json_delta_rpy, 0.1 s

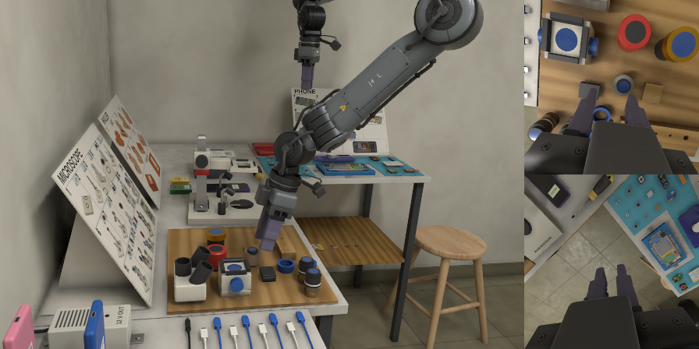R 300 -300 336, 0 0 -100, 0 -100 0, 17. L 212 328 79, 22 13 -97, 50 -87 0, 44. Base. Camera -65 1187 515, 30 -90 -31, -94 -33 5

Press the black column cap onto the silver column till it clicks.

{"left": {"position": {"x": -7.1, "y": 8.2, "z": -5.5}}}
